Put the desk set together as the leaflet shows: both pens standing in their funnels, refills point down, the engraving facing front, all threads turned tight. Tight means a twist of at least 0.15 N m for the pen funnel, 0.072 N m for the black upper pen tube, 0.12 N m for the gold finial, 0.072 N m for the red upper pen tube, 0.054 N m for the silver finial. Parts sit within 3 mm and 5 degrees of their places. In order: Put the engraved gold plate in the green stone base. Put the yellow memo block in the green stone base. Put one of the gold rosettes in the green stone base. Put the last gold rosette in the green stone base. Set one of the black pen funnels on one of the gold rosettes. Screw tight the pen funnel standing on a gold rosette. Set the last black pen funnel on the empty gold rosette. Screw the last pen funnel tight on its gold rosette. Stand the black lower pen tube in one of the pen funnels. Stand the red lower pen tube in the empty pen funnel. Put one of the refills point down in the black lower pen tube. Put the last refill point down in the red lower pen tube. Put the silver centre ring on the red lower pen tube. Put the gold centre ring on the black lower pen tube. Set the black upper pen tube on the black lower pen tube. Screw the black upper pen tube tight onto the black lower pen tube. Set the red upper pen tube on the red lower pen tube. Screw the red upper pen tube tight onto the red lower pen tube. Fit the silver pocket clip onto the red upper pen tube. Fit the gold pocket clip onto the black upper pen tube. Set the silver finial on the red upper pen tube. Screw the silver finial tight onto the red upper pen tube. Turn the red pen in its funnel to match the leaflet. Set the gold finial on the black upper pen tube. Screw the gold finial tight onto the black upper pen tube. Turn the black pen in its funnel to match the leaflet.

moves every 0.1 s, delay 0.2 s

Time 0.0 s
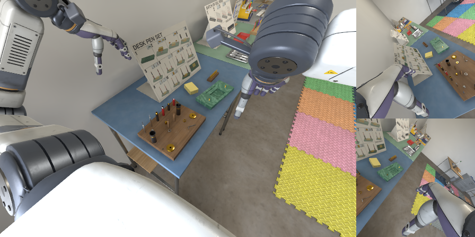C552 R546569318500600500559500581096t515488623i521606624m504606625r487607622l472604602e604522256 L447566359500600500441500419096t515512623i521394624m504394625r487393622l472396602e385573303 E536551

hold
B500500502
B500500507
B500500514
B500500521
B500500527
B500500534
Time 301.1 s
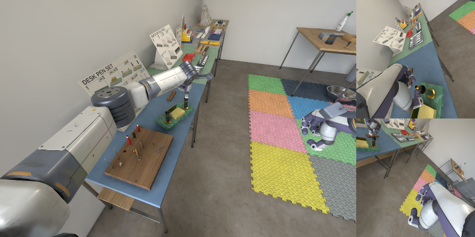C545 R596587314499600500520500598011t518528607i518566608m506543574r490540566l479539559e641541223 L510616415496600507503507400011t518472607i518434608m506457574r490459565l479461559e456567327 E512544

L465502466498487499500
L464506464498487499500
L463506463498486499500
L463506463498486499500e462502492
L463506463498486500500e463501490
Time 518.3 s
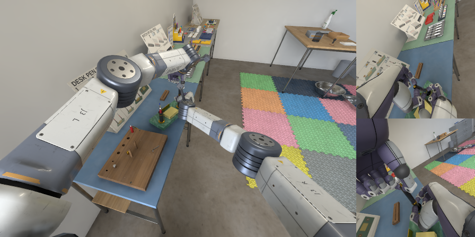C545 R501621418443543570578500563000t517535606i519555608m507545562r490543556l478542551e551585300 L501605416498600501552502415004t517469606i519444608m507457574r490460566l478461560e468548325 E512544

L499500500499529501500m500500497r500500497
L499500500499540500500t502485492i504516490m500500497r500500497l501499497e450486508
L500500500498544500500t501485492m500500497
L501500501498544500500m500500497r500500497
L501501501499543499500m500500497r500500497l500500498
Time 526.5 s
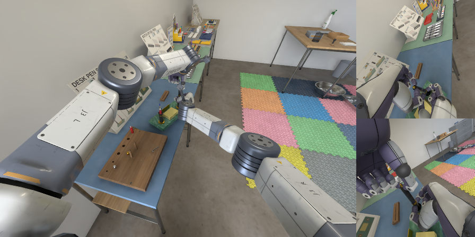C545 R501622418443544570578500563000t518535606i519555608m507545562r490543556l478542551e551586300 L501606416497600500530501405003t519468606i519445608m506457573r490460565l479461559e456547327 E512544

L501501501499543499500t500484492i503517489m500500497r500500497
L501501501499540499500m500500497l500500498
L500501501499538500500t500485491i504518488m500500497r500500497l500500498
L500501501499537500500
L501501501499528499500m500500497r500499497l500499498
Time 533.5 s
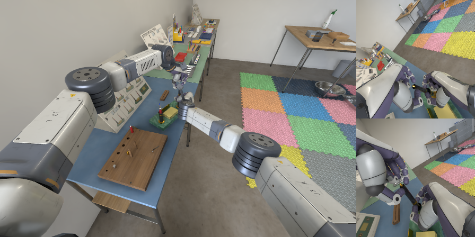C545 R501622417443544570578500563000t518536606i519556608m507545563r490543556l478542551e551585300 L502606416497600502445500417010t518471606i518436608m507456570r490459561l479460556e443552328 E512544

L501499499501459499500t499495500i500505500r500501505l500500504
L500499500501457500500
L500500500501455500500e541496497
L501499499501457499500t500499500i501505500
L501499499501460499500t501503500i501506500
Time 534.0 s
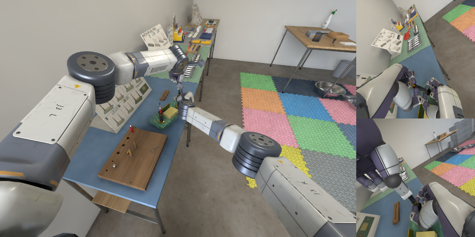C545 R501621418443544570578500563000t518536606i519556608m507545563r490543556l478542551e552585300 L501605416498600502510502401004t517467606i518440608m507456574r490460566l479461560e450545327 E512544

L501500499500471500500i501503500
Lt502489494i502509493m500500499r500499498l500500499
Lt503478488i504516487m500500497r500500497l500500497
Lt503473483i505522480l501500497
L500501499t503475484i505524480m500500497r500500497
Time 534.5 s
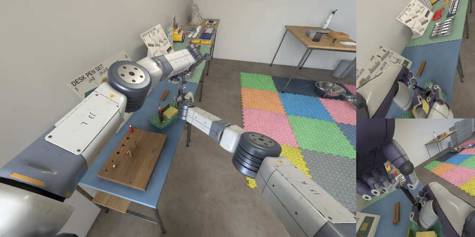C545 R501621417443544570578500563000t518536606i519556608m507545563r490543556l478542551e551585300 L501605416498600502556503417002t518466606i519443608m507456573r490460565l478461559e470550325 E512544

Lt503474483i506526479m500500497r500500497l501499498
Lm500500497r500500497l501500498
Li506526478m500500497r500500497l500500498
Lt503475482m500500497r500500497l500500498
L500502500500507500500
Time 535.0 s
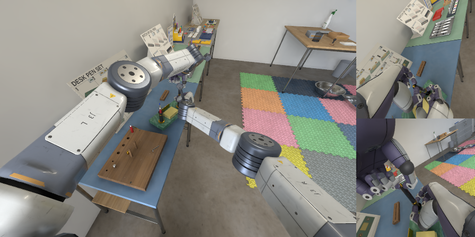C545 R501621418443544570578500563000t518536606i519556608m507545563r490543556l478542551e551585300 L501604416498600502556503417001t518465606i519442609m507456568r491460561l479460555e470549325 E512544

L500502501500518500500m500500497r500499497l500499498
L500501501499525500500
L500501500499527500500
L501501501499527500500m500499498r499499499l500499498
L501501501499527500500
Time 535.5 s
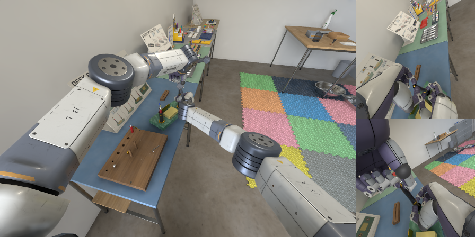C545 R501621418443544570578500563000t518536606i519556608m507545563r490543556l478542551e552585300 L502605416497600502527502404001t520465606i518442609m507456564r491459557l479459552e457546327 E512544

Ri506475476 L500501501500527500500
L501501500500527500500t501476482r500498499
L501501500499527500500
L501501500499527500500
L501501501499527500500
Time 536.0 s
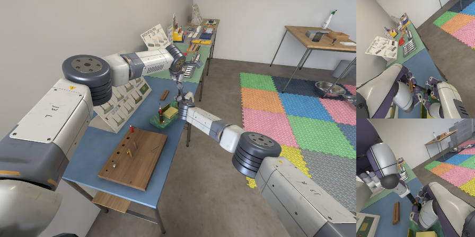C545 R501621418443544570578500563000t518536606i519556608m507545563r490543556l478542551e551585300 L502605416497600502477501403001t520465606i518442609m507455563r490457556l478458551e445548328 E512544

L501501500500527500500
L501502500500522500500
L501502500500515500500
L502502499499511500500
L502502499499509500500t497476483i507527477
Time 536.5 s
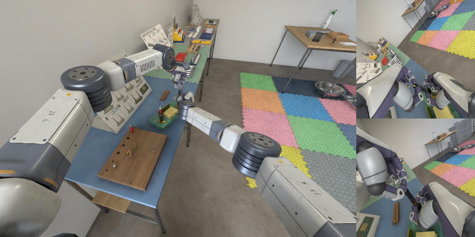C545 R501621418443544570578500563000t519536606i519556608m507545563r490543556l478542551e551585300 L502605417498600502440500420001t523465606i518442609m507455563r490457556l478458551e444554328 E512544

L502501500499509500500
L502501499500509501500
L502502499500507501500
hold
Lt495477483i507527476
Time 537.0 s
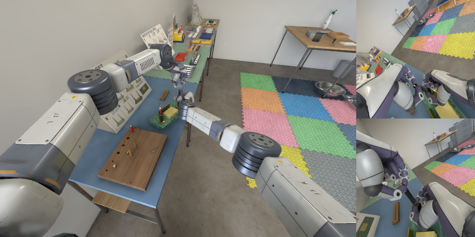C545 R501621418443544570578500563000t519536606i519556608m507545563r490543556l478542551e551585300 L502604416497600502429500430000t524464606i518443609m507455563r490457556l478458551e446555328 E512544

hold
L501500500
hold
hold
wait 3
Lt494477482i507527475
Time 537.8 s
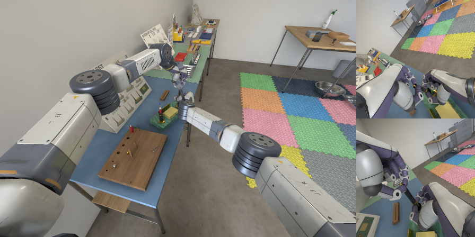C545 R501621418443544570578500563000t519536606i519556608m507545563r490543556l478542551e551585300 L502604416497600502428499431000t523464606i518443609m507455563r490457556l478458551e447556328 E512544

L500500500
hold
Lt498484489i505520485
Lt499496498i501506497
Lt500502500i500499500
Lt500504500i500496500
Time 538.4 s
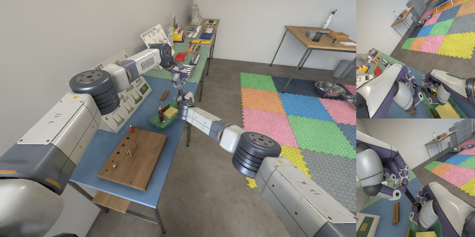C545 R501621418443544570578500563000t519536606i519556608m507545563r490543556l478542551e551585300 L502604416497600502428499431001t523464606i518443609m507455563r490457556l478458551e447556328 E512544

Lt499507500i499492500m500500501r500500501l500500501
Lt497509502i499490499m500501505r500502504l500501504
Lt496505500i499494499m500501506r500501503l501503504
Lt496501500i500498499m500500506r500502506l500501504
Lm499500506r500500504
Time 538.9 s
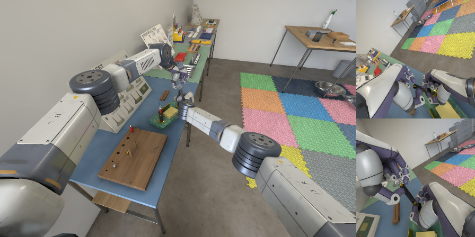C545 R501621418443544570578500563000t518536606i519556608m507545563r490543556l478542551e551585300 L502604416497600502428499431013t521473607i517434608m507456565r490458558l478459553e447556328 E512544

Lt498499500i500501500m499500505r500500504l500500502
Lm500501504r500500502
Lm500500502r500500502l500500502
Lm500500501r500500502l500500502
R500500500 Lr500500502
Ll501500501
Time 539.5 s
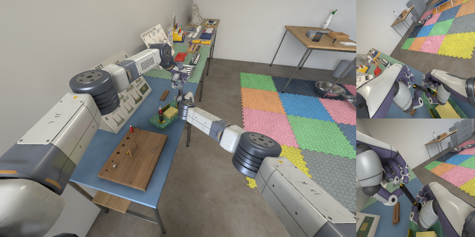C545 R501621418443544570578500563000t518536606i519556608m507545563r490543556l478542551e551585300 L502605416497600502428499431012t518472607i517434608m506456574r490459564l478460558e447556328 E512544

Lr500501501l501500501
hold
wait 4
Rt503521488i505478480
Rt501509496i502489493
R500500500t500499500i500501500
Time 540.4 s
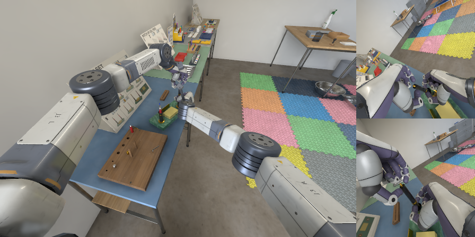C545 R501621418443544570578500563000t518536606i519556608m507545563r490543556l478542551e551585300 L502604416497600502428499431012t518472607i517434608m506456574r490460566l479460559e447556328 E512544

Rt500497500i500503500
Rt500496500i500505500
Rt499489501i499513499m500499504r500498504l501498502
Rt499489501i498512499m500500506l500499503
Rt499495500i498507500m500500506r500498507l501498506
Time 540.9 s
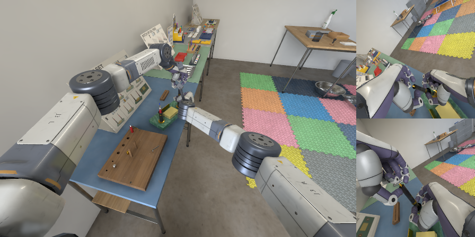C545 R501621418443544570578500563005t518532606i519560608m507545563r490543556l478542551e551585300 L502604416497600502428499431012t518472607i517434608m506456574r490460566l479460559e447556328 E512544

Ri499501500m500500506l500499504
Rm500499505
Rm500499504r500500502l500500502
Rr500500502
Rr500500502
